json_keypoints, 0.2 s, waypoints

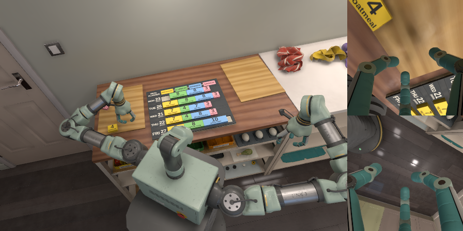R 428 -355 166, 0 0 -100, 56 -83 0, 48, tips 0 -54 147, 18 11 147, -19 10 147. L 258 471 67, 1 -1 -100, 75 66 0, 48, tips 0 55 146, 18 -11 146, -18 -10 146. Base. Camera -220 -212 1041, 50 36 -79, 48 -87 -10
{"right": {"points": [427.9, -355.6, 286.1, 408.9, -327.4, 166.1, 447.3, -383.5, 166.0], "thumb": [0.0, -53.9, 146.5], "index": [17.7, 10.8, 146.8], "middle": [-18.7, 10.4, 146.8]}, "left": {"points": [257.0, 471.4, 186.6, 283.5, 493.0, 66.6, 232.0, 448.1, 66.6], "thumb": [0.0, 54.6, 146.3], "index": [17.7, -10.9, 146.4], "middle": [-18.4, -10.5, 146.5]}, "base": [0.0, 0.0, 0.000]}

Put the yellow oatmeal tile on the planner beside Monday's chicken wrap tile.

{"right": {"points": [428.3, -356.4, 285.7, 409.1, -328.0, 165.7, 447.7, -384.3, 165.6], "thumb": [0.0, -54.0, 145.7], "index": [17.7, 11.1, 147.5], "middle": [-18.3, 10.3, 146.7]}, "left": {"points": [178.6, 528.5, 175.1, 203.5, 551.3, 55.1, 153.3, 505.7, 55.2], "index": [17.5, -11.5, 145.6], "middle": [-17.8, -11.1, 146.5]}, "base": [0.1, 0.3, -0.001]}
